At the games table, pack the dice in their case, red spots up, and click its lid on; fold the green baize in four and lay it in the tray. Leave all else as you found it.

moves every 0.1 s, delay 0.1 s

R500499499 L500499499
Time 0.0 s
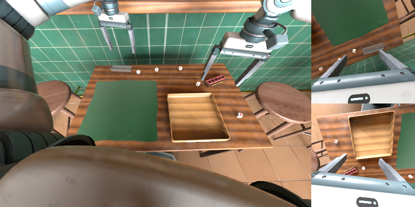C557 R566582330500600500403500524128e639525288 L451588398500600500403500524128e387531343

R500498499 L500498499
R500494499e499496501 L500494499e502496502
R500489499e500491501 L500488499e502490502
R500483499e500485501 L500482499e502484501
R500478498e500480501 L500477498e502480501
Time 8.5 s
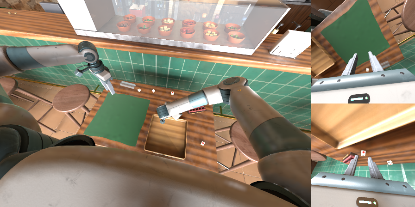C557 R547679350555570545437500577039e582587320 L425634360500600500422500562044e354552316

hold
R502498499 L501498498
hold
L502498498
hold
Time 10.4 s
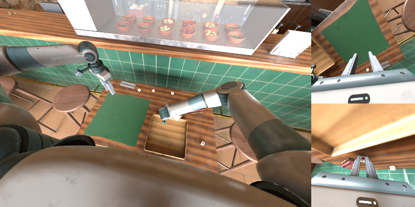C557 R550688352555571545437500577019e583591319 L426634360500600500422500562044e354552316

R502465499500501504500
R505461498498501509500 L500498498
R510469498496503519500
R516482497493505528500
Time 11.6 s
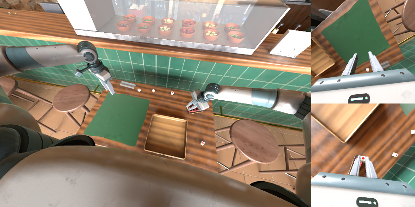C557 R565674350466593512472478593019e641579283 L425633359500600500422500562044e354552315

R517503500488507529500 L501499499
R511509499491504520500
R504510499495502511500
hold
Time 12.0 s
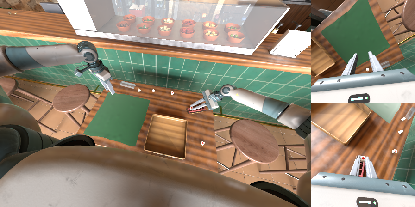C557 R569676350443582505483483597019e641589275 L425633360500600500422500562044e353552316

R499501499500500501500
hold
R500499498
hold
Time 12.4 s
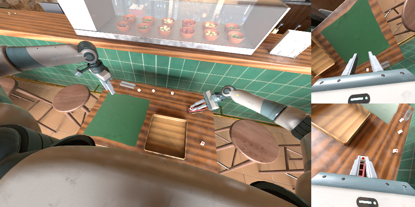C557 R569677350441581504484483597019e641590275 L425634359500600500422500562044e354552315

R501501499
R501505501
R501508502500500499500
R500508501
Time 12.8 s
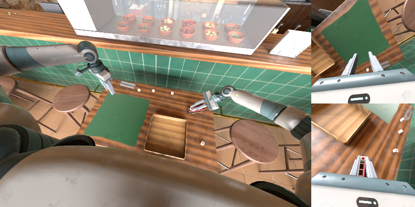C557 R569679351441581504484483597019e640591276 L425634360500600500422500562044e354552315

R500506500
R499503497
R499502497498500502500
R500503498492500506500
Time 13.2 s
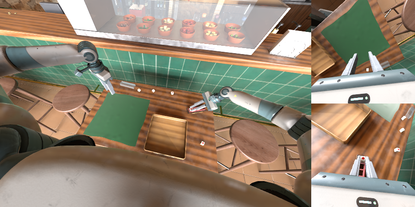C557 R569681350442581504484484597019e640592276 L425634359500600500422500562044e354552315

R502505501487500510500
R502506502485500511500
R502505502487500510500
R501502501492500506500
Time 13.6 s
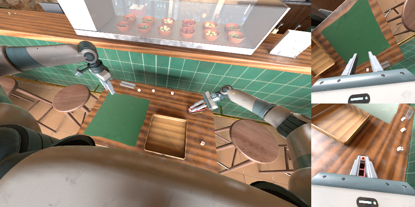C557 R570683351432573492485497599019e633597281 L425634359500600500422500562044e354552315

hold
hold
hold
hold
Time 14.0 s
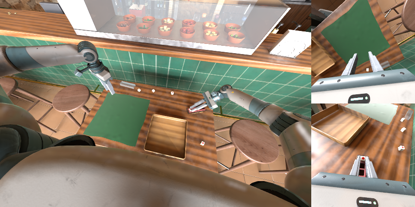C557 R570683351431571489485500599019e631598283 L425634359500600500422500562044e354552315

R500500499500500500512 L508504504502501498496
R500498499 L517510510504501496500
R500487498 L532519518508502492500
R503475497500501499513 L543527526511502490500e515512519
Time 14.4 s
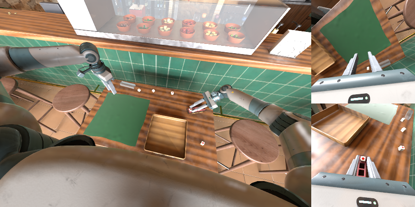C557 R570682351431571489485500599031e632597283 L430637363504600504423501563040e355553317

R513466490499502494500 L553532531514502488500e520517523
R525463480498504489500 L557535533515502487500e522520524
R539467468497507482500 L559535534516503486500
R551473459496510477500 L559536534516503485500
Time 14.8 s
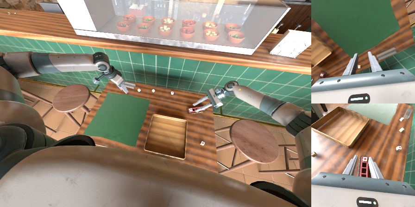C557 R579670344442581491491504600044e642586276 L451650375521596521425502566040e362560325

R557477454496512474500 L559536535516503486500
R560479452497513473500 L559536535516503486500
R560479452498514473500 L559536536517503486500
R560480452499514473500 L558536535517502486500
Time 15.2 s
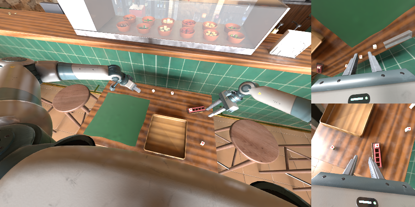C557 R596664330465594495507507599044e654572261 L468662386534587535427502568040e372572332

R558480454500514474500e519472459 L557535534516502486500
R554482457501514476500e515476462 L553534531515502487500
R543485466501511481500 L541532524512501490500
R531489475501508486500 L527528516509501493500
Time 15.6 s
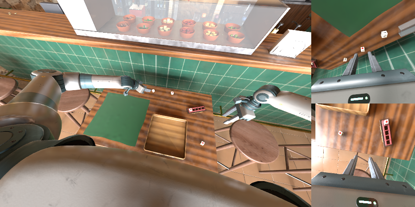C557 R616657315495600500526501597044e660562246 L488675398548574548429501570040e383589334

R517493485500504492500 L513518508
hold
hold
hold
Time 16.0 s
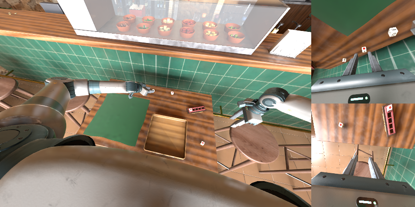C557 R619656312500600500528500596044e661561243 L490678399550571550429500571040e386595333

hold
hold
hold
R498499499 L499499500
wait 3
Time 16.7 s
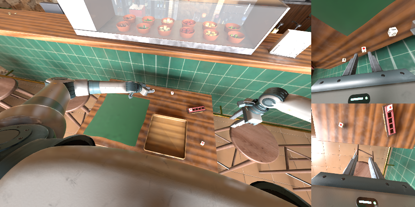C557 R619656312499600500528500596044e661561243 L490678399550571550429500571040e386595333

L500505503e506501503
L501511506500499500500e510504504
L503517508e514509504
L505519508e516512503
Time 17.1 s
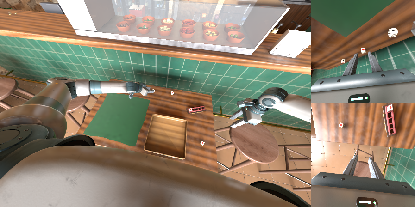C557 R619656312499600500528500596044e661561243 L491682401550571550429500570040e388597333

L505520507e516512503
R499499499 L503517505e513510502
L502511502e510507502
L500505501501499500472e505504501
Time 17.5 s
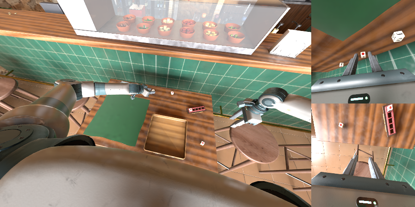C557 R619656312499600500528500596044e661561243 L492688403549571550429500570039e392600334

Le503502501
hold
hold
L500497499
L500488499500500500492
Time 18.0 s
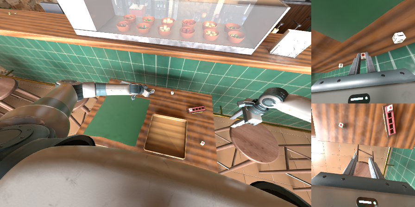C557 R619656312499600500528500596044e661561243 L492688404549570551428500570019e392600334

L501476499499500500500
L504464497498498498500
L510460494495495496500
L523470488490489492500
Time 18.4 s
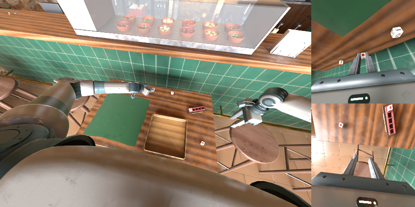C557 R619656312499600500528500596044e661561243 L494678403549571551427502568019e390596335

L537482482484484487500
L552494475479477483500e532525502
L561497472475472480500e541534500
L568498469473469479500e549539497
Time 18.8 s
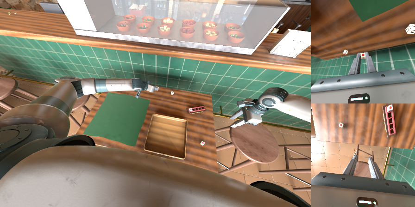C557 R619656312499600500528500596044e661561243 L506674397550573547417525550019e398602336

L569498468472468479500e553542494
L569498467471467479500e557542490
L568499467471467480500e561541487
L568499467471466481500e564539484
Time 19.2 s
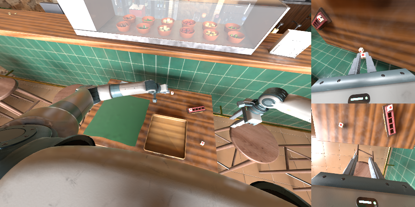C557 R619656312499600500528500596044e661561243 L530674386551576540417555503019e417616333

L568499468471466481500e568536480
L568498468470465482500e571533477
L568498468470465483500e573529473
L568498468470465484500e575525470
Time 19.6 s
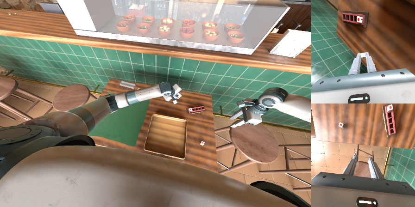C557 R619656312499600500528500596044e661561243 L553674375552578534439562450019e440628325

L568498468470465485500e576519467
L568498468471465485500e577513465
L566499468471466486500e576507463
L560499471474469488500e569502466
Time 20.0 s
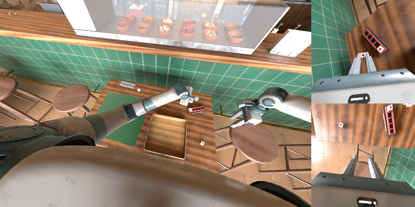C557 R618656312499600500528500596044e660561243 L580674363554580526483540410019e465633313

L550500475477473491500e559497471
R499499500500500499500 L535505482484481494500e541496479
L522509489490488496500e524495490
L510509494495494497500e510497498
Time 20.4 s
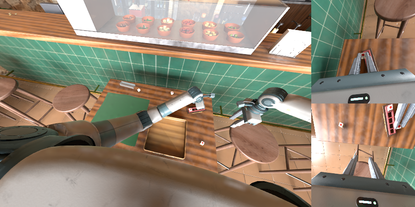C556 R618656312500600500528500596044e660561244 L593675356554581522509520402019e481633305

hold
L500500499500499499500
L499499499
hold
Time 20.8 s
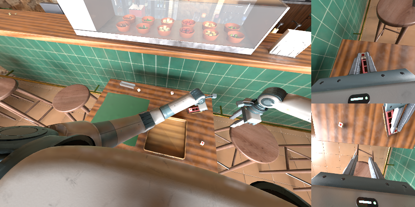C557 R618656312500600500528500596044e660561244 L595677355555581522513517402019e481633305

hold
L498503500500499500500
L498507500
L498508500500498500500
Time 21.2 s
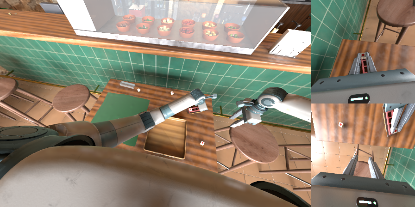C557 R618656312500600500528500596044e660561244 L595678355555581522514517403019e481633304

L499506500
L501503499e502497503
L502502498499500499500e500496506
L500502498495500493500e492500506
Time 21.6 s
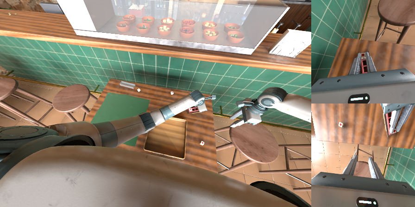C556 R618656312500600500528500596044e660561244 L596680356554581523515517403019e482633304

L497504500491501487500
L495505501489500484500
R498499499 L495505502490500484500
L497503501493500489500
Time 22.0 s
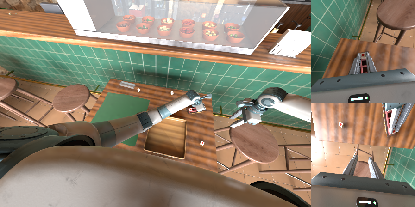C557 R618656312500600500528500596044e660561244 L595682355565575515516505401019e476635304

hold
hold
hold
hold
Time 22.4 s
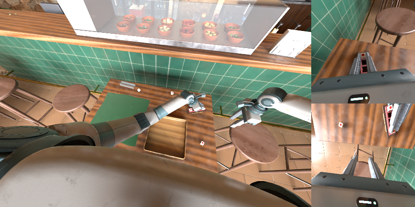C557 R618656312500600500528500596044e660562244 L595683356570571511516500401019e474636304

hold
R489502493500502500496 L498498499500500500512
R478508486500505500500 L498497499
R462516476500508500500 L498487499
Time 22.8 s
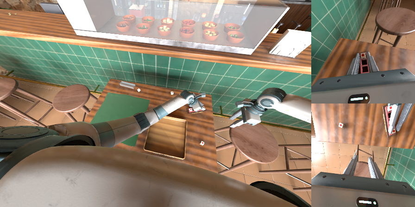C557 R616657311500600500530500595040e660562244 L595683356570571511516500401031e474636304

R449521468500511500500 L495476499501501501513
R440525463500512500500 L484468500504504503500
R436526460500513500500 L470468500507507505500e475498517
R436527460500514500500 L451475501511513508500e459499523
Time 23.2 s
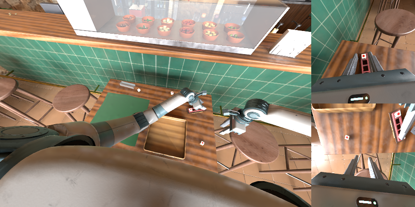C556 R597666299501600500543500591040e658570248 L590674356568572512513504401044e470636307

R438527462500513500500e484536524 L436483500514517511500e448497526
R451526469500511501500e484534520 L426489501515521513500e440495527
R465523478500507501500e487527514 L422491500515523513500e438491527
R482516488 L421492500514524513500e437487527
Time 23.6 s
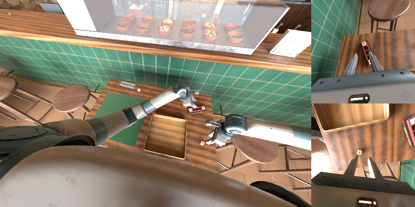C557 R580675289500600500554500584040e653582255 L568669357561579511490521403044e451635315

R492508494500502500500 L421492500514524513500e437482525
L421492499513524514500e437478523
L421492500513525513500e438475521
L421492500512526513500
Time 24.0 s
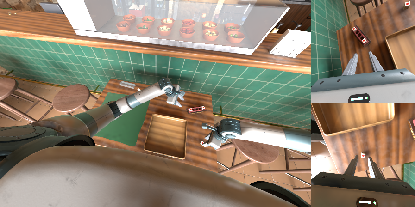C557 R578677287500600500556500583040e652584256 L542667357551586509460533415044e429629323

L420492500511526513500
L421492500510526513500
L421492500509526513500
L421492501508527513500e443464507
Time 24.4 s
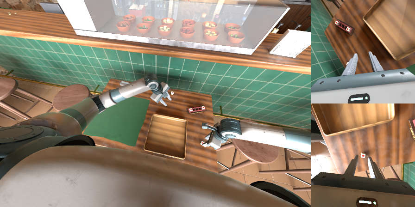C557 R578677287500600500556500583040e652584256 L515664357540591507432535436044e409620327

L420492500508527513500e444462504
L420492500507528513500
L421492500506528512500
L422492500505528512500
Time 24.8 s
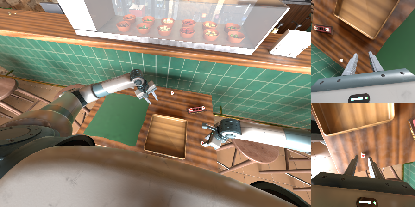C557 R578677287500600500556500583040e652584256 L488662358528596505411528465044e389607327

L422492500504528512500
L422492500504528512500
L421491500503528511500
L421492500502528511500
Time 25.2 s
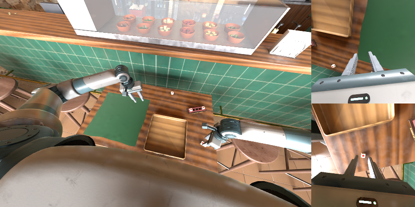C557 R578677287500600500556500583040e653584256 L462659359517599503401517498044e373594322

L422492500501528511500
L426492500501527511500
L432492500500525510500
L446493499500520508500
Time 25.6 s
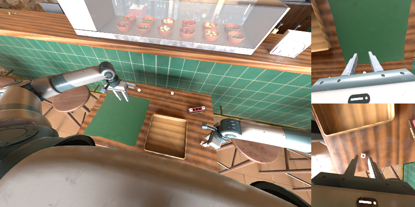C557 R579677287500600500556500583040e653584256 L436657359505600501405505530044e360583315

L460495499499515506500
L477497499
L490499499500504502500
hold
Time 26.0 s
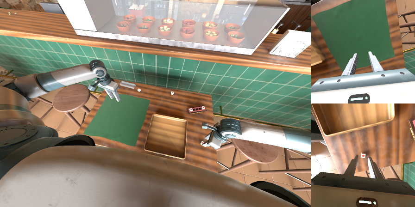C557 R579677287500600500556500583040e653584256 L426656360500600500410500543044e356579312

hold
L500499499
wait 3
R501500499
hold
hold
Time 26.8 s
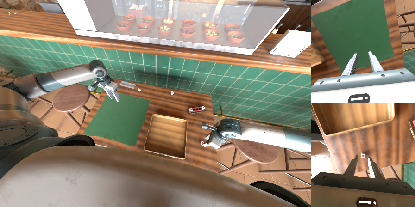C557 R579677287500600500556500583040e653584256 L426656360500600500410500543044e356579312

hold
R500506499
R500513499
R500520499500499500500
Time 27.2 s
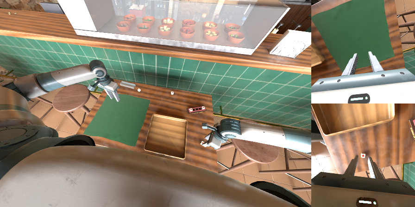C557 R579679287500600499556500583040e652585256 L426656360500600500410500543044e356579312

R501523499
R501523499
R500520499
R500513499
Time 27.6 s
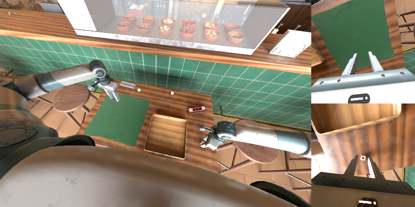C557 R579687287500600499555500583040e651589256 L426656360500600500410500543044e356579312

R500506499501500500472
hold
hold
hold
